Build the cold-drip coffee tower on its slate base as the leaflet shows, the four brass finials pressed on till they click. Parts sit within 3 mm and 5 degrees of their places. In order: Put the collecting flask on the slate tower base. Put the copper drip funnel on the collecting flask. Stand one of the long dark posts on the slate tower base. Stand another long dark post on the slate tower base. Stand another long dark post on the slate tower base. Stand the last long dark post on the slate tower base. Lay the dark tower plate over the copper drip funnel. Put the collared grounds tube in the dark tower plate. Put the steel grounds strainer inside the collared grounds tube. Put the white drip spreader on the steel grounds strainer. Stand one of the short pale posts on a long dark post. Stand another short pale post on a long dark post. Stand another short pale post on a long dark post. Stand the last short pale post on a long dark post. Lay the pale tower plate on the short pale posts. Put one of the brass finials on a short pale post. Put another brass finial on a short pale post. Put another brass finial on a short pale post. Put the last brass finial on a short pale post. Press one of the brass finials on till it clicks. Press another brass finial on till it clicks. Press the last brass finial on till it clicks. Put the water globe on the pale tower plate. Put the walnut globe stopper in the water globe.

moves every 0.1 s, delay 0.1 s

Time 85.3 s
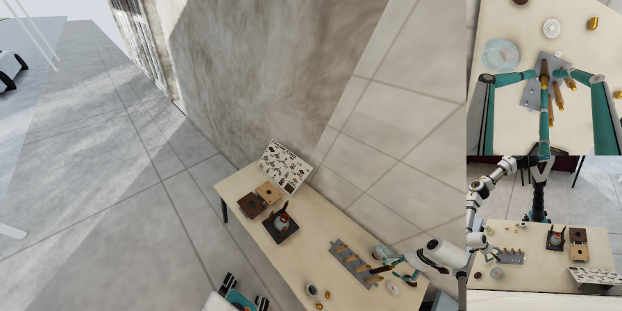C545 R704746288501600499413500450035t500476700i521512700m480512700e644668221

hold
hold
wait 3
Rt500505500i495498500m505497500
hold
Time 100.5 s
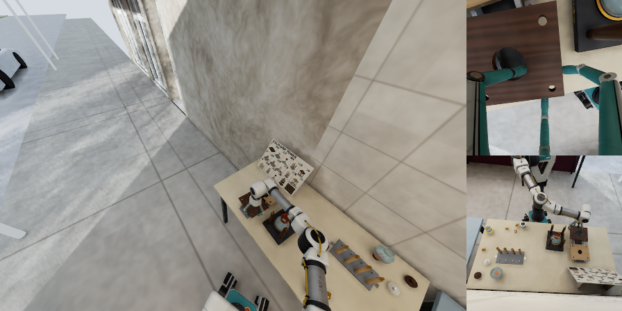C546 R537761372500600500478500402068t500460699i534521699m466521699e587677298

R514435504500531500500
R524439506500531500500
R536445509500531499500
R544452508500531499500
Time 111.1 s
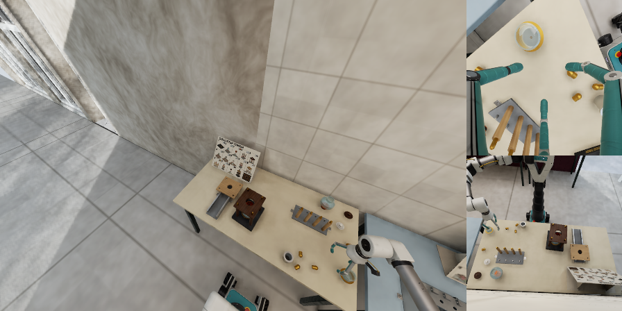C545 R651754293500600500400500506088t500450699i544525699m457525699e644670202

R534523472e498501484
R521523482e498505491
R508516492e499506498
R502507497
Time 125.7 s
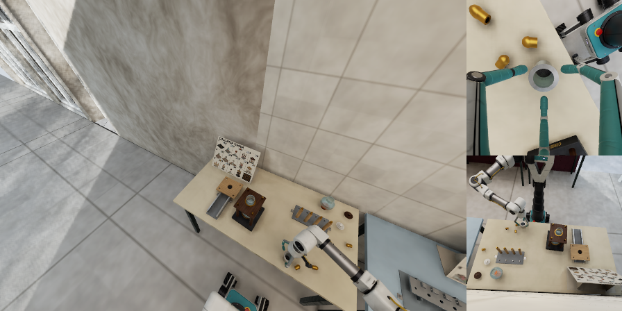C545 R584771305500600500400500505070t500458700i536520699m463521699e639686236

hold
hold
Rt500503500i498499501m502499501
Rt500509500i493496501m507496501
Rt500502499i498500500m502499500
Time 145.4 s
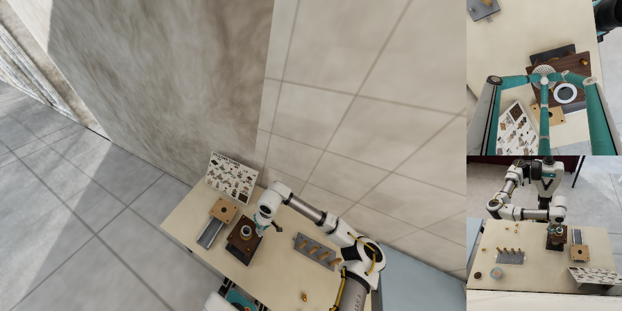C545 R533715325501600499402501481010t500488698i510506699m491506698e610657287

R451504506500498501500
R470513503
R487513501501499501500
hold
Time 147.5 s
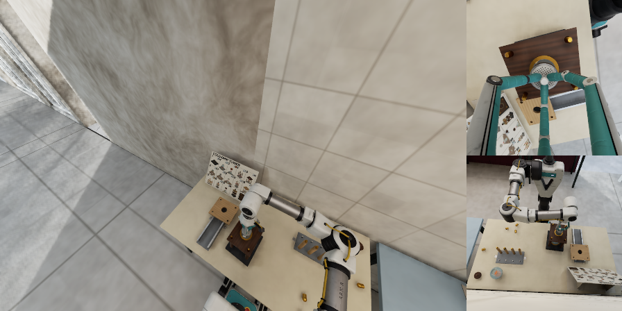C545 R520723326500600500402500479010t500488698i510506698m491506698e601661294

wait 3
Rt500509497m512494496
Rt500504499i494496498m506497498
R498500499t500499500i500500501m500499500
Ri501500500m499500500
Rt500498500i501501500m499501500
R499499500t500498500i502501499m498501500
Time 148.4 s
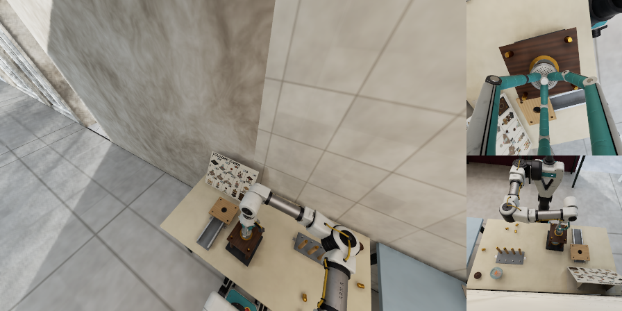C545 R520723326500600500402500479014t500486699i511507699m489506699e601661293

R499496500t500497500i503502500m497502500
R499485500t500492500i508504500m492504500
R501476499i507504501m493504501
R516475498t500494501m494503501
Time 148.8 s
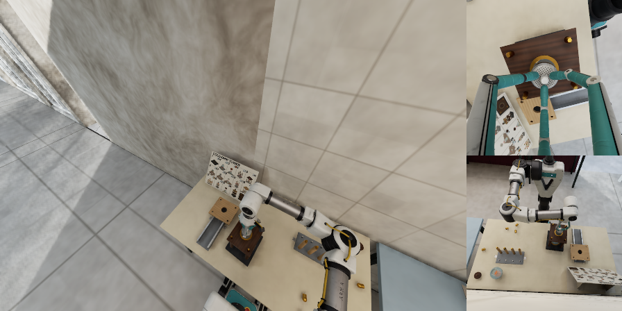C545 R520720326500600500402500479029t500479699i518511699m482510699e601659293

R534482496i502501501
R552495495
R560505495i501500500
R562513494
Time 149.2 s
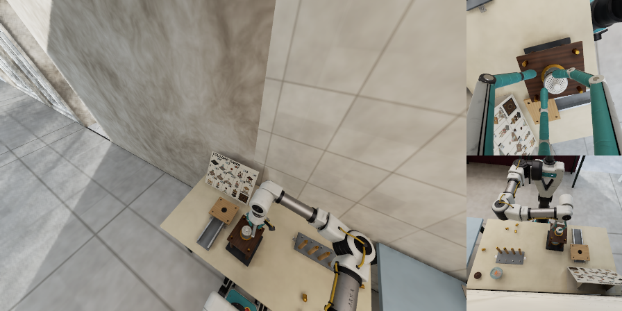C545 R536717325500600500402500479034t500476700i520512700m480511700e614658285

R562516494
R562517495
R562517495
R562517494
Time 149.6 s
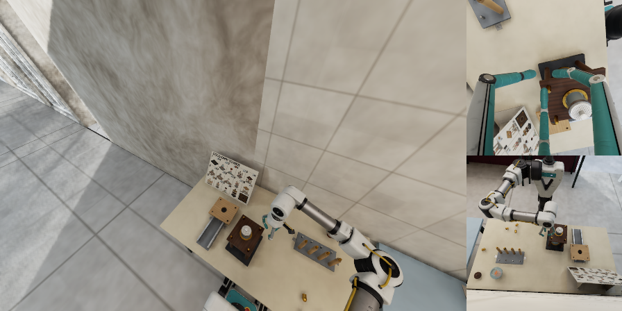C545 R557723323500600500402500479034t500476700i520512700m480511700e627662270

R562517494
R562516495
R562517495
R563517495
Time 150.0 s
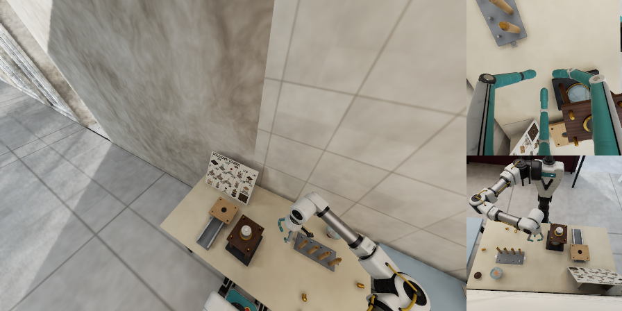C545 R579729322500600500402500479034t500476700i520512700m480511700e636665255

R563517494
R561517494500500500500
R558519495
R543521496
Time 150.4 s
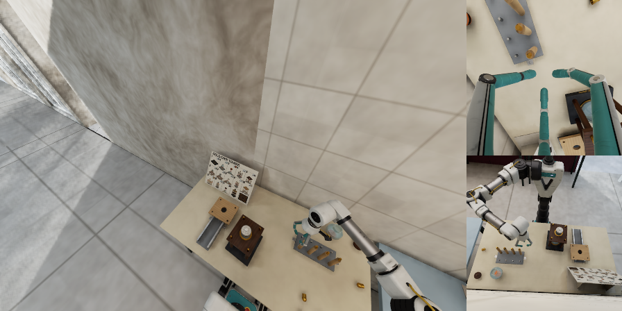C545 R601736321499600500402499479034t500476700i520512700m480511700e641667242

R526523497
R510516499
hold
hold
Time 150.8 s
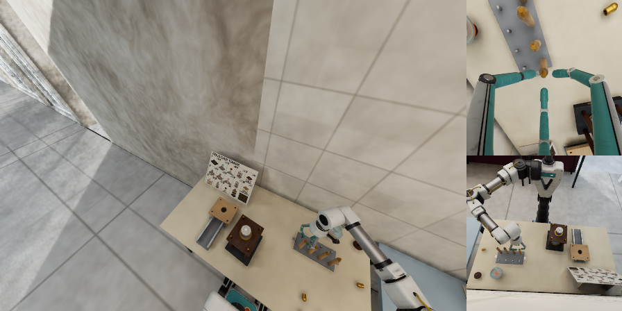C545 R608742320500600500402500479034t500476700i520512700m480511700e641670238

hold
hold
R498505499
R498513500
R498522499
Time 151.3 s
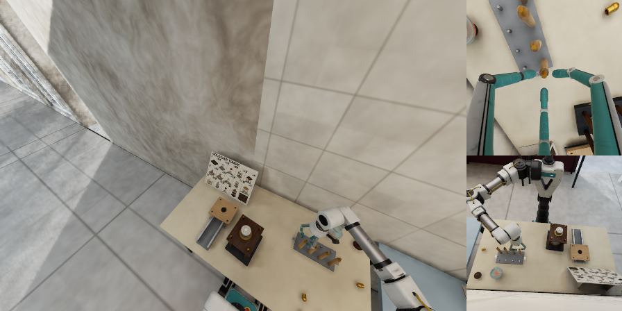C545 R608743320500600500402500479034t500476700i520512700m480511700e641670238

R499526500
R499526500e499509498
R499521500
R498513499
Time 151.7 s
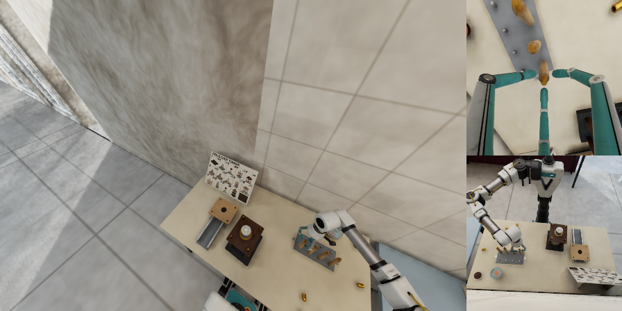C545 R608753320500600500402500479034t500476700i520512700m480511700e641674239

hold
hold
hold
Rt500503500i497499500m503499500
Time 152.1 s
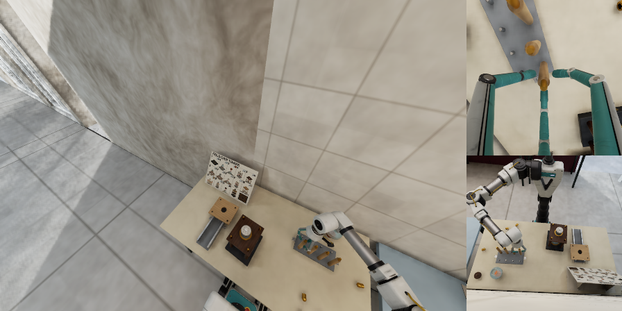C545 R608755320500600500402500479034t500476700i520512700m480511700e641674238

Rt500506500i495497500m505498500
hold
Rt500506500i496497500m504497500
Rt500504499i496497499m504497499
Rt500512496i486492495m514491495
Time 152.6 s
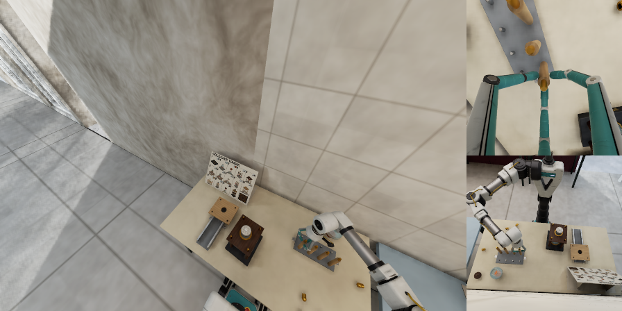C545 R608755320500600500402500479021t500484700i515508700m485509700e641674238

Rt500502499i498499499m502499499
Rt500506498i492496497m508495497
Rt500511497i486492495m514491495
Rt500514495i483490493m517489493
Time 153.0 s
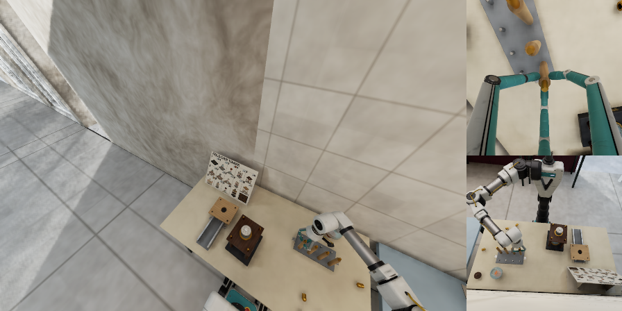C545 R608755320500600500402500479018t500485699i513508699m486508699e641674238

R499496500
R499486500t500512496i485491494m516490494
R498472500
R496455499
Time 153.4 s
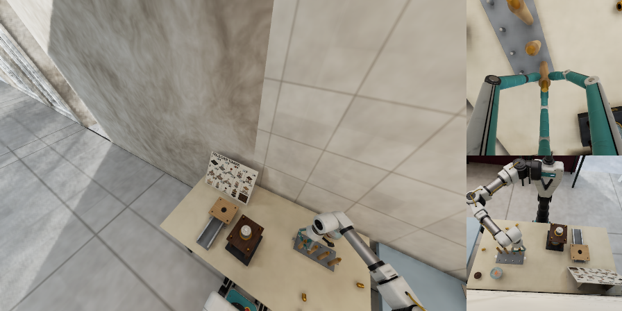C545 R608753320500600500402500479017t500486698i513507699m487508699e641673238

R492444498
R480442494
R465446489
R452454485t500511497i486492495m515490494
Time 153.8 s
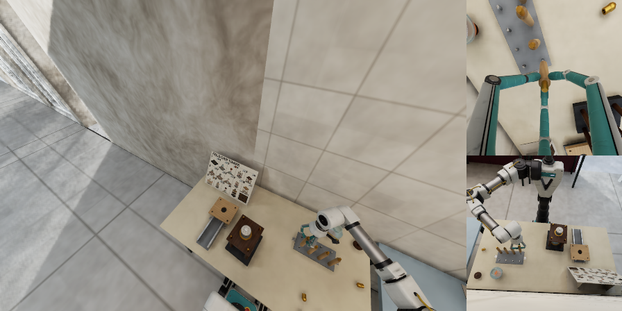C545 R604736319500600500402500479017t500486698i513507699m487508699e641666239

R444460483
R440465482e494486520
R439469482t500511497m514491495
R438470483t500510497i487493495
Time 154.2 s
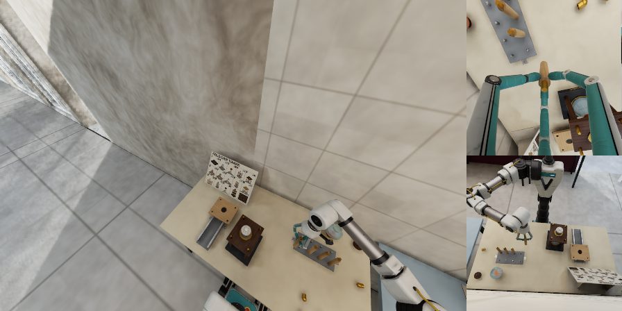C545 R585722313500600500402500479017t500486699i513507699m487508699e639661246

R437471485i488493496m513492495
R436471488500500500500t500509497i489493496m512492495
R436471492t500508497i489494496e479477540
R436471495t500508498m511492496
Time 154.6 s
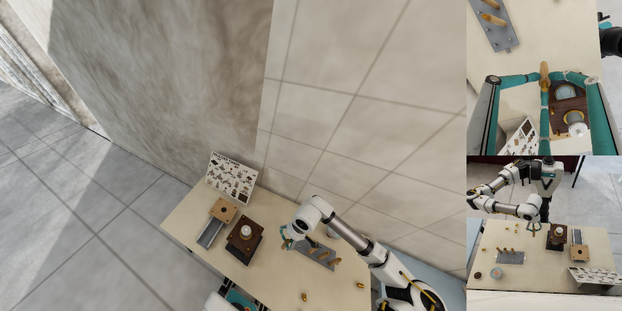C545 R564712308501600501402501479017t500486699i513507699m487508699e633655260

R436471499e468467543
R436470503t500509497i489493496m512492495e463470544
R436471507t500509497i489494496e459472543
R436472511t500508498i490494497m511493496e455467539
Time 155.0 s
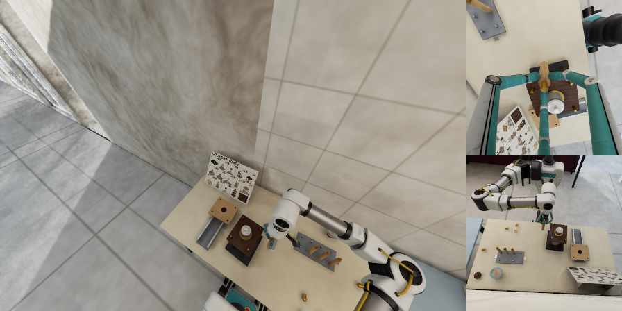C545 R543703308501600500402501479017t500486699i513507699m487508699e620644277

R437472515e453463534
R437472517e451466531
R437474518t500507497i491495496m510494496e448474530
R436478519t500506498i492496497m508494497
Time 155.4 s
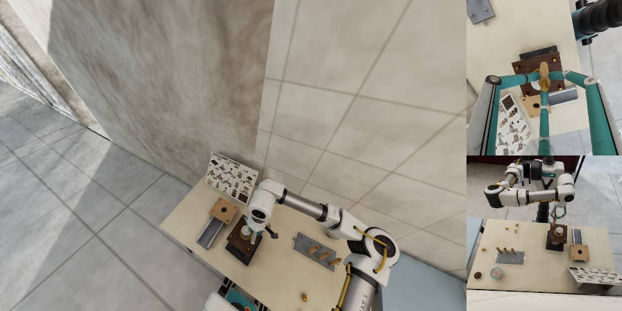C545 R522693313501600500402501479017t500485699i513507699m487508699e602631289

R438486520t500505498i493496497m507495497
R449507516t500507498i491495497m510493496
R463528511t500509497i490494496m512493495
R480539506t500510497i488493496m513492495
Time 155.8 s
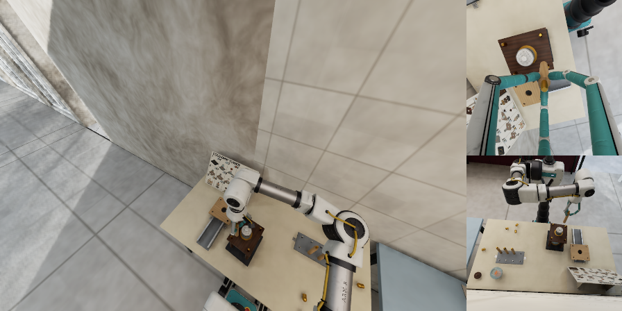C545 R503691319501600500402501479017t500485699i513507699m487508699e586629297

R492537502
R498524500i488493495
R499511499
hold
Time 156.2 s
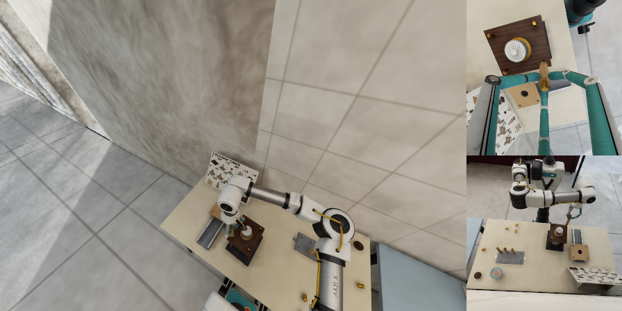C545 R500703320501600500402501479017t500485699i513507699m487508699e585634298

hold
hold
R500499499
R501500499500500501500
R501502499499500502500
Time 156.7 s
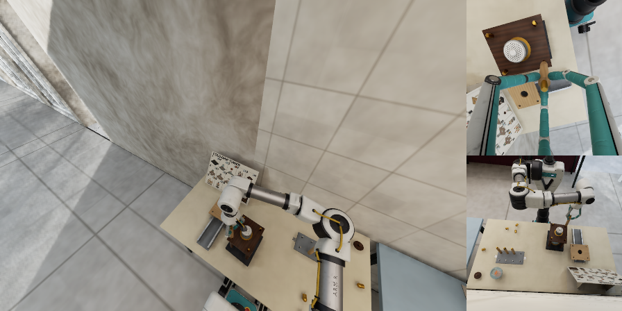C545 R500704320500600500402500479017t500485699i513507699m487508699e586635298

R500504499
R499505499
R498506499
R498506499
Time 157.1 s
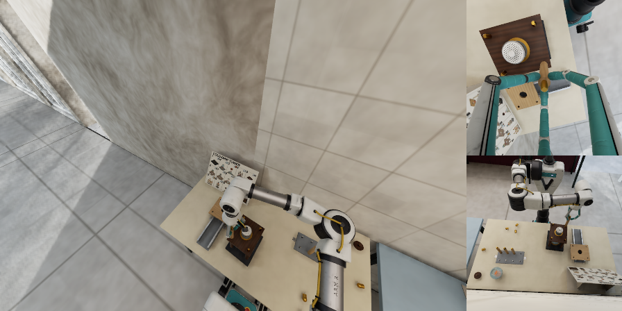C545 R500706320498600499402498479017t500485699i513507699m487508699e587637298

R498506499
R499506500
R498506500
R498506499
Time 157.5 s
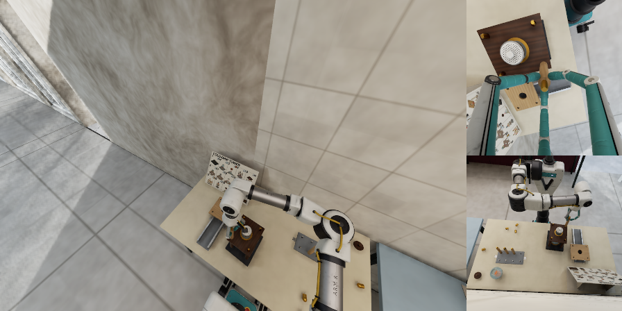C545 R500708320499600499402498479017t500485699i513507699m487508699e587638299

R498506499
R499506499
R499506500
R499505500
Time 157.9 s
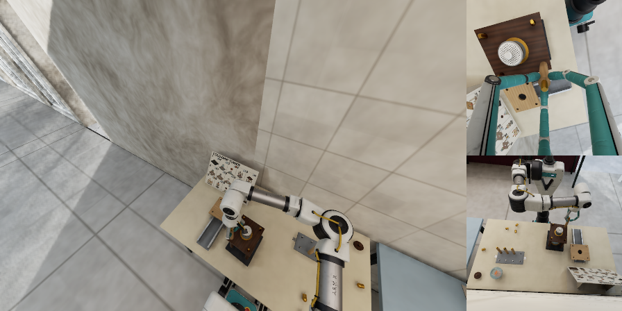C545 R500711320499600499402498479017t500485699i513507699m487508699e587639299

R498505500
R498504499
R499504499m513491495
R499499500t500511496i487493495m514490494
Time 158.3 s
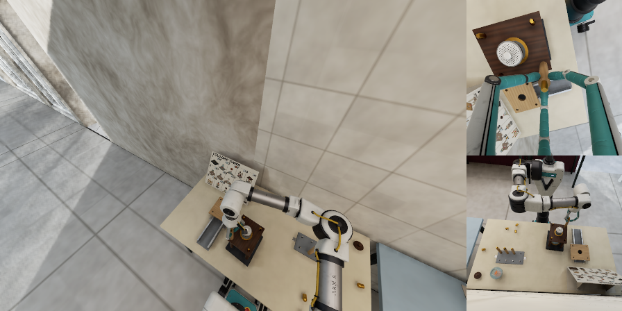C545 R500712320498600500402498479017t500485699i512507698m487508699e587640299

hold
hold
Rt500511497
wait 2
Rt500510497i489494496m512491495
R499501499t500504499i495497499m505496498
Rt500499500i501500500m500501500
R499500500i501501500m499501500
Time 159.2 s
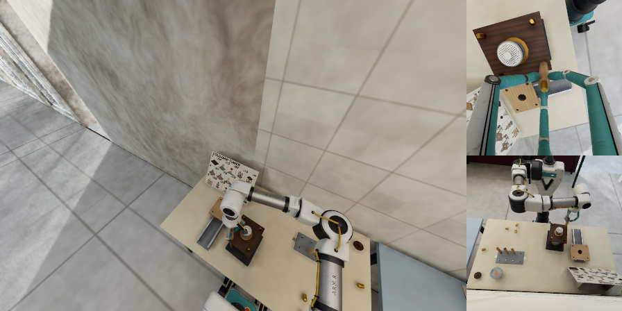C545 R500711320498600499402498479018t500485699i513507699m486508699e587639299

R498499500t500498500i502501500m499501500
R498496500t500498500i502501500m498501500
R498485499t500495500i504502500m496502500
R499474499t500494500i505503500m495502500
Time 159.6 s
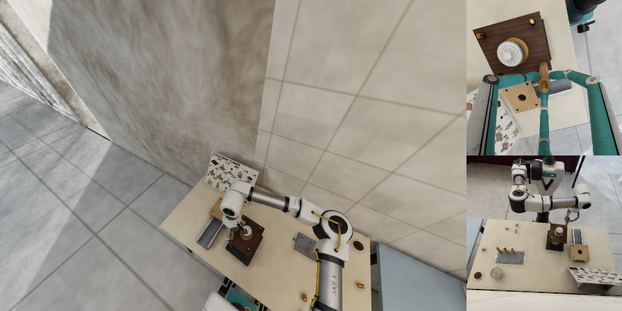C545 R500710320499600499402498479025t500481699i516509699m483510699e587639299

R499461499
R503457499m498501500
R521468498
R543486496500500499500i501501500
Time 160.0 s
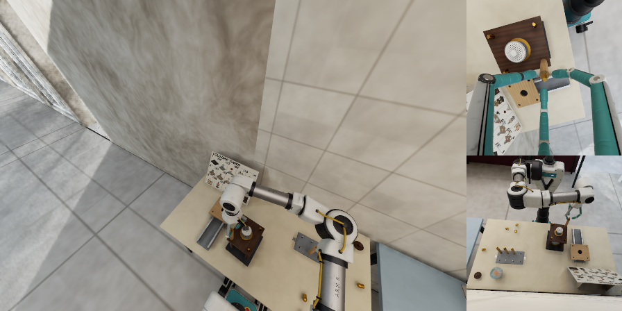C545 R502698320499600500402499479034t500477699i520511699m479511699e589632296

R560503495
R566512494
R566516494
R565517494
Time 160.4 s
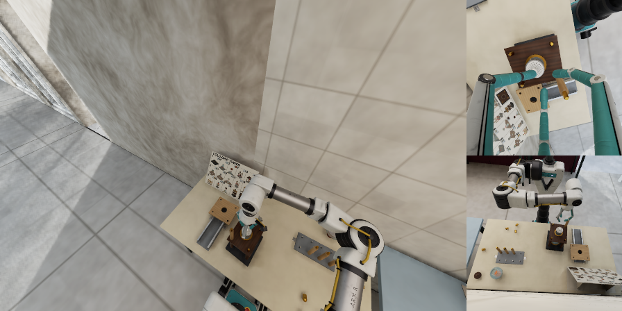C545 R524700318499600500402499479034t500477699i521512699m479511699e607636287

R564518495500500499500
R564518495
R564518495
R564517495
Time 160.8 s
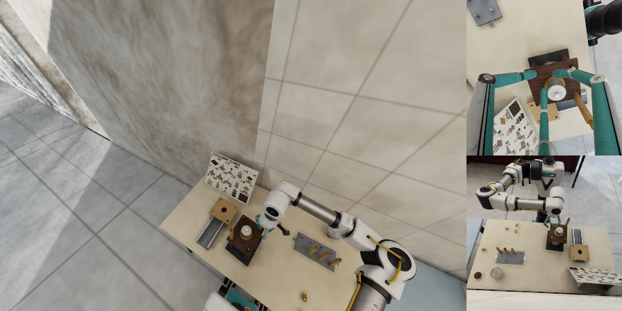C545 R546707317499600500402499479034t500477699i521512699m479511699e623642273

R564517494
R564517495
R564517495
R564517495
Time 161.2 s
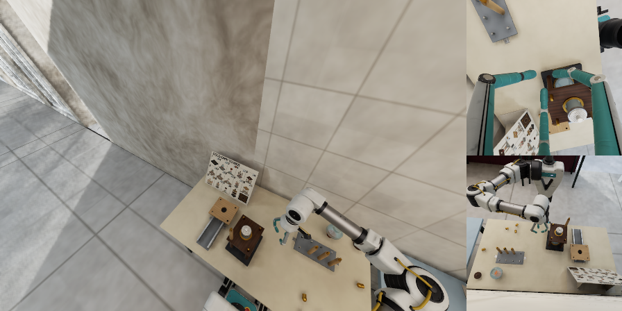C545 R569714316499600500402499479034t500477699i521512699m479511699e635648256

R564517495
R564518495
R564518495
R564518495
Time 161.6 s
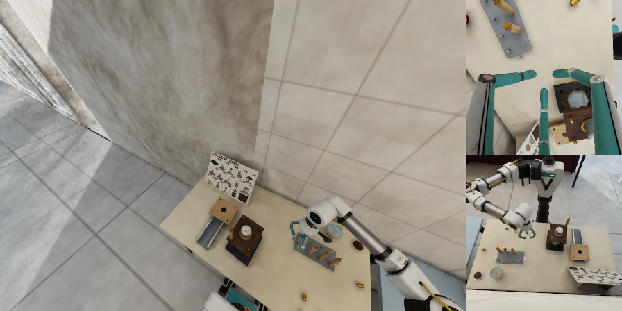C545 R592720315499600500402499479034t500477699i521512699m479511699e641653241

R564519494500500498500e510509463
R562522494e508509466
R555530495e506511471
R545537497501500499500
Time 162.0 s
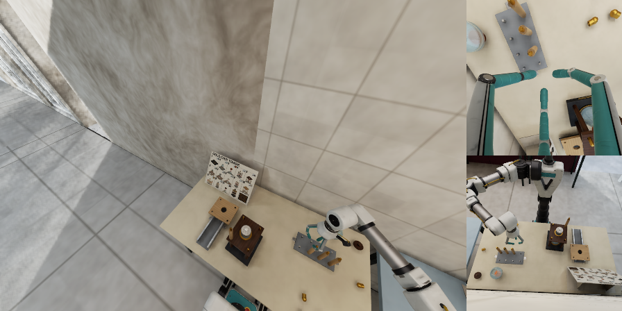C545 R613728313500600500402500479034t500477699i521512699m479511699e644656230

R528539498
R513535499
R502522500
R499510500
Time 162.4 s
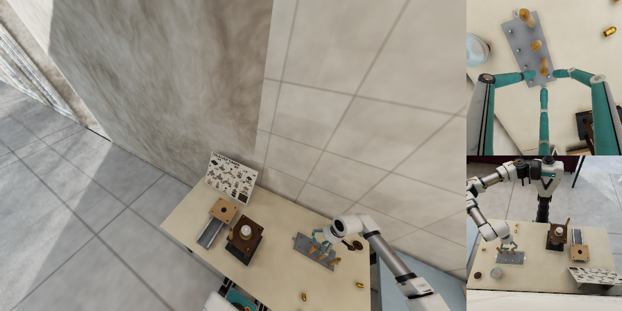C545 R621742313500600500402500479034t500477699i521512699m479511699e644662228

hold
hold
hold
R497505500
R497513500
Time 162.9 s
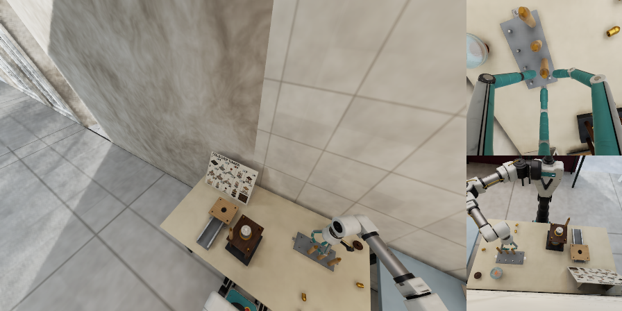C545 R621743313500600500402500479034t500477699i521512699m479511699e644662228

R497523500
R498527500
R498527499
R498522500500500500500
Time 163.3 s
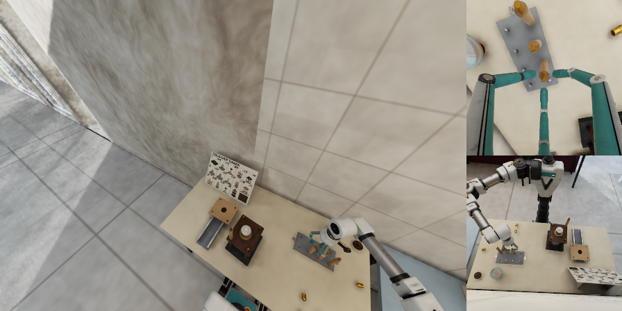C545 R621751313500600500402500479034t500477699i521512699m479511699e644666228

R498513499
hold
hold
hold
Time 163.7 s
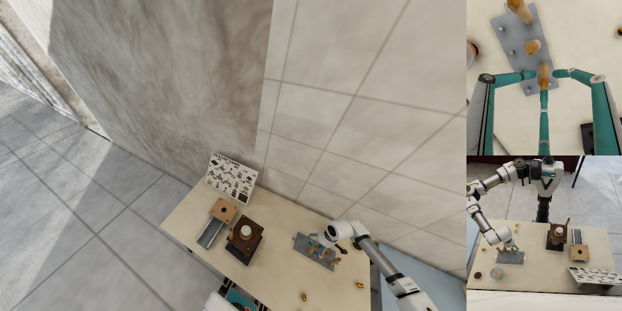C545 R620756313500600500402500479034t500477699i521512699m479511699e644667229

Rt500502500i499499500m502499500
Rt500504500i494496500m504498500
Ri492496500
Rt500504500i497498500m504498500
Rt500504500i497499500m504498500
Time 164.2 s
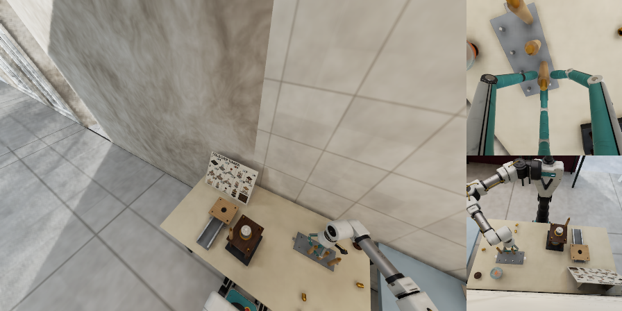C545 R620756313500600500402500479024t500481699i514508699m483510699e644667229

hold
Rt500505499i492495498m507496498
Rt500517494i478487491m522488491
R499496500t500526489i467481483m533481483
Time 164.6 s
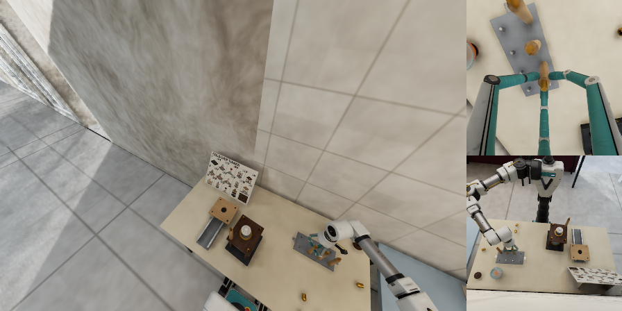C545 R620756313500600500402500479017t500485699i512507699m487507699e644667229

R499486500t500522491i472484486m528484486
R498472500t500518493i476486489m524485489
R496455501t500516494i477486490m522486490e502482497
R492443502i478486490
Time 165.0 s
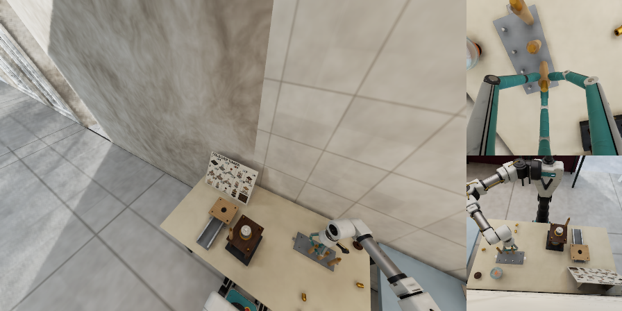C545 R620748313500600500402500479016t500486698i512507699m487508699e644664228

R479441507t500515494i478487490m521486490
R464446512
R450455516m521487490
R443462519t500517494i477486489m524486489
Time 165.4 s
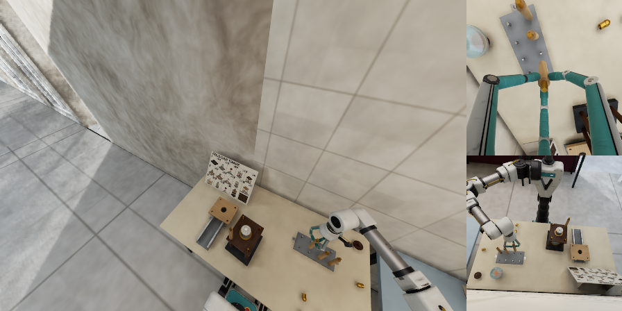C545 R610729317500600501402500479016t500485698i512507698m487507698e643657234

R439467520t500519493i475485488m525485488
R438470521i474485487m526484487e485486544
R437472521m526484488e483486545
R437473521i474485488e479484545
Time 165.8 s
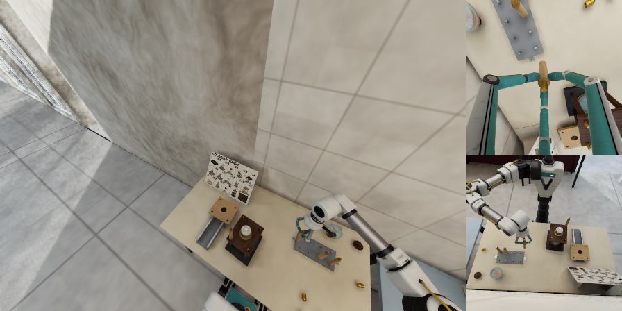C545 R590719323501600500402501479016t500485698i511507698m487507698e638652250

R436473520e476488546
R437473521e473485545
R437473521e470487545
R437473521e466484544
